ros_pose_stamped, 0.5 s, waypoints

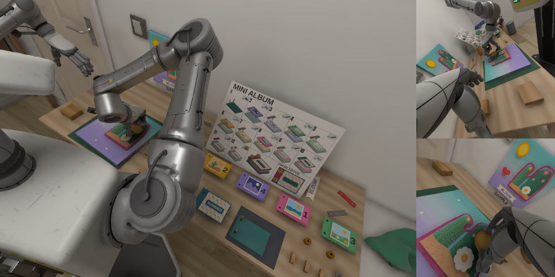R 471 53 899, 0 -1 -100, 99 -11 0, 26, tips 15 21 122, 17 78 124, 7 48 69, -11 46 62. L 616 396 1005, 0 0 -100, 6 100 0, 104, tips 7 23 126, 25 -125 126, 6 -126 127, -11 -126 123. Base. Camera -44 -307 1562, 64 7 -76, 23 -97 10
right_pose: {position: {x: 0.4712, y: 0.0530, z: 0.8987}, orientation: {x: 0.744, y: 0.669, z: -0.005, w: 0.004}}
right_gripper: {position: 0.0257}
right_thumb: {thumb_x: 0.0148, thumb_y: 0.0211, thumb_z: 0.1222}
right_index: {index_x: 0.0172, index_y: 0.0779, index_z: 0.1237}
right_middle: {middle_x: 0.0070, middle_y: 0.0480, middle_z: 0.0694}
right_ring: {ring_x: -0.0107, ring_y: 0.0460, ring_z: 0.0621}
left_pose: {position: {x: 0.6163, y: 0.3960, z: 1.0049}, orientation: {x: -0.030, y: -1.000, z: 0.000, w: 0.001}}
left_gripper: {position: 0.1037}
left_thumb: {thumb_x: 0.0072, thumb_y: 0.0232, thumb_z: 0.1263}
left_index: {index_x: 0.0248, index_y: -0.1252, index_z: 0.1264}
left_middle: {middle_x: 0.0065, middle_y: -0.1258, middle_z: 0.1273}
left_ring: {ring_x: -0.0112, ring_y: -0.1262, ring_z: 0.1230}
base: {forward: 0.0000, left: 0.0000, turn_left: 0.000}

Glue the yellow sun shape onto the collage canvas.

right_pose: {position: {x: 0.5494, y: 0.1411, z: 0.8972}, orientation: {x: 0.746, y: 0.665, z: -0.002, w: -0.001}}
right_gripper: {position: 0.0109}
right_thumb: {thumb_x: 0.0148, thumb_y: 0.0258, thumb_z: 0.1213}
right_index: {index_x: 0.0178, index_y: 0.0730, index_z: 0.1225}
right_middle: {middle_x: 0.0070, middle_y: 0.0480, middle_z: 0.0702}
right_ring: {ring_x: -0.0107, ring_y: 0.0461, ring_z: 0.0621}
left_pose: {position: {x: 0.6159, y: 0.3950, z: 1.0055}, orientation: {x: -0.037, y: -0.999, z: 0.002, w: 0.001}}
left_thumb: {thumb_x: 0.0070, thumb_y: 0.0239, thumb_z: 0.1259}
left_middle: {middle_x: 0.0064, middle_y: -0.1262, middle_z: 0.1271}
